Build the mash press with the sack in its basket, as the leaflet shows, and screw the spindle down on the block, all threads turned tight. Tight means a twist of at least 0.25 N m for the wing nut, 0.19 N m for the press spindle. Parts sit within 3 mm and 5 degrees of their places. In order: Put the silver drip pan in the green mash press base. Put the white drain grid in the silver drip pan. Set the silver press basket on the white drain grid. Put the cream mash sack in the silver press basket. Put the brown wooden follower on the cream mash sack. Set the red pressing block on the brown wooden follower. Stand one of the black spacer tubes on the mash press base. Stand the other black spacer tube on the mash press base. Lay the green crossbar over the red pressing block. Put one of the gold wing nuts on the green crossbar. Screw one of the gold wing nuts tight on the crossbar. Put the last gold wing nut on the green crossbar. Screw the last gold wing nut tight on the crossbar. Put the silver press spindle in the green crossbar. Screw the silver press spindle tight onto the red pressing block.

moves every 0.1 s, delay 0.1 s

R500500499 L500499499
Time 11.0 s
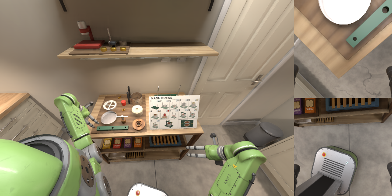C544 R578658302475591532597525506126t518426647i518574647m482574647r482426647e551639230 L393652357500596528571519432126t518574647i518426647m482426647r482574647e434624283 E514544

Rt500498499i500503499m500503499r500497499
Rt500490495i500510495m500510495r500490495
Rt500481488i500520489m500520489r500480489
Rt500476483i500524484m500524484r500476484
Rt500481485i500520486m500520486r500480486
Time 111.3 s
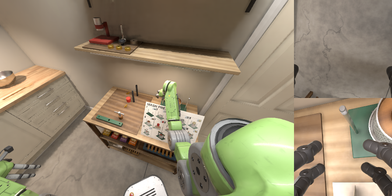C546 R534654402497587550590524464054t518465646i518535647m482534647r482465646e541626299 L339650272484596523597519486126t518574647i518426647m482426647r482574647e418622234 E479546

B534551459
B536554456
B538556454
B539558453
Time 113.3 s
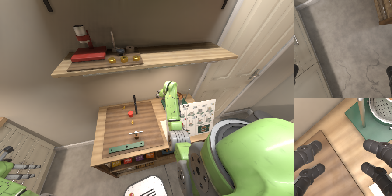C546 R535654401497587550590524463054t518465646i518535647m482534647r482465646e541626298 L340650272484596523597519486126t518574647i518426647m482426647r482574647e417622235 E479546

hold
hold
hold
R489502495499499500500
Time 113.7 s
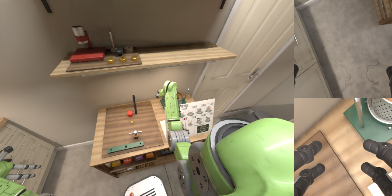C546 R534654402497587550590524463054t518465646i518535647m482534647r482465646e539626298 L339650272484596523597519486126t518574647i518426647m482426647r482574647e415622235 E479546

R478504489498498500500
R466507482498498501500
R456511477498498501500
R450514474498498501500
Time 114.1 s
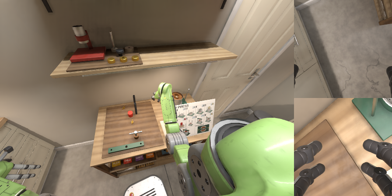C546 R522657396495588547591524465054t518465646i518535647m482534647r482465646e537627295 L339650272484596523597519486126t518574647i518426647m482426647r482574647e415622235 E479546

R447515473499498501500
R446517473499498501500
R446518474499498501500
R446518475499498500500
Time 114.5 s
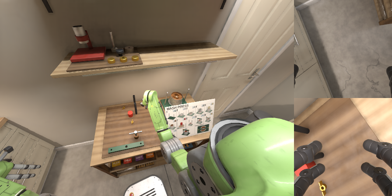C546 R498664384493589546591524467054t518465646i518535647m482534647r482465646e531631288 L339650272484596523597519486126t518574647i518426647m482426647r482574647e416622235 E479546

R446519476499498500500
R446518480498498500500
R447517486497498498500
R454513498497498497500
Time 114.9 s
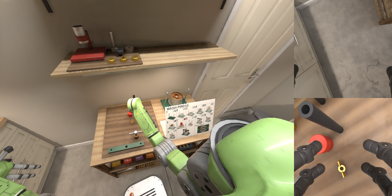C546 R474672375494590543593521469054t518465646i518535647m482534647r482465646e524632286 L339650272484596523597519486126t518574647i518426647m482426647r482574647e416622235 E479546

R462509510496499495500
R472508522494499493500
R481509530493499492500
R490514526494500492500
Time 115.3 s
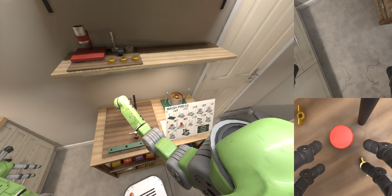C546 R458678381503593536595509469054t518465646i518535647m482534647r482465646e510624297 L340650272484596523597519486126t518574647i518426647m482426647r482574647e416622235 E479546

R498518517496500494500
R502512507498499497500
hold
R503498499500500501500
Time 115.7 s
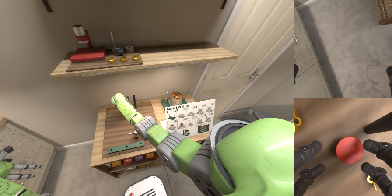C546 R456684386511594531595499469054t518465646i518535647m482534647r482465646e500614308 L340650272484596523597519486126t518574647i518426647m482426647r482574647e416622234 E479546

hold
R503501500
R507508502
R511515502
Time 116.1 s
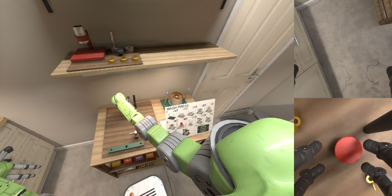C546 R457684387510595531595500469054t518465646i518535647m482534647r482465646e500614309 L340650272484596523597519486126t518574647i518426647m482426647r482574647e416622235 E479546

R510518501
R506518500
R502514499
R501510499
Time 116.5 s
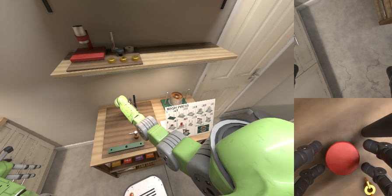C546 R460692387510595531595500469054t518465646i518535647m482534647r482465646e501615309 L340650272484596523597519486126t518574647i518426647m482426647r482574647e416622235 E479546

R501505499
hold
hold
hold
hold
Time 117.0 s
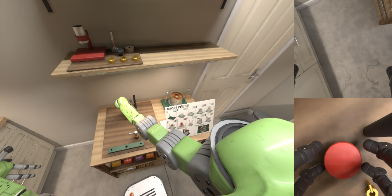C546 R460694387510595531595500469054t518465646i518535647m482534647r482465646e501615310 L340650272484596523597519486126t518574647i518426647m482426647r482574647e416622235 E479546

hold
R503499499
hold
hold
hold
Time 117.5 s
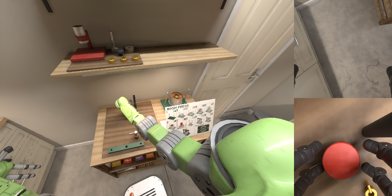C546 R460694387510595531595500469054t518465646i518535647m482534647r482465646e501616310 L340650272484596523597519486126t518574647i518426647m482426647r482574647e416622235 E479546

Rt500505500i500494500m500494500r500505500
Rt500511500i500489500m500489500r500511500
Rt500504499i500493499m500493498r500506499
Rt500514496i500479494m500479493r500521494
Rt500503500i500497500m500497500r500503500
